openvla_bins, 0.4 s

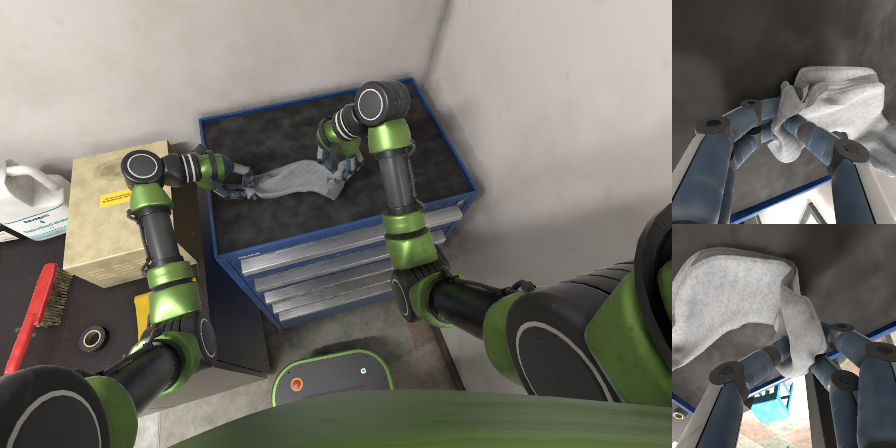R -2 -123 759, -6 46 89, 97 23 -5, 0, tips 0 3 143, 12 28 145, -12 12 150. L -225 -95 816, 46 20 87, 78 -57 -28, 0, tips 0 7 145, 12 -9 146, -12 -9 146. Base. Camera 1311, 0 -46 -89

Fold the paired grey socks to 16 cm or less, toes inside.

73 110 135 126 145 139 0 128 128 128 128 128 128 128 128 128 128 128 128 128 129 127 0 128 128 128 128 128 128 128 128 128 128 128 128
